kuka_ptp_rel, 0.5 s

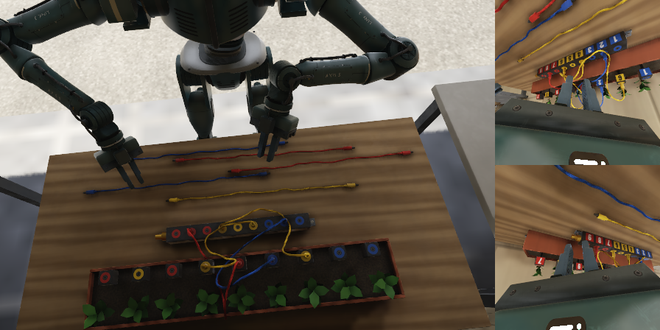R joints 52 78 -77 127 40 -44 27, 435 -273 952, 59 21 -78, -56 80 -21, 19. L joints 60 49 -72 135 40 -79 40, 421 105 1026, 57 -26 -78, 61 77 19, 19. Torso joints 471. Base. Camera 752 58 1729, -40 -1 -92, 8 100 -4

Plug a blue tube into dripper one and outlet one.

R: PTP_REL {A1 4.98, A2 2.43, A3 -0.13, A4 -4.18, A5 17.75, A6 -11.04, A7 -28.02}
L: PTP_REL {A1 6.39, A2 -12.58, A3 -6.15, A4 -8.71, A5 10.51, A6 -11.51, A7 -8.90}
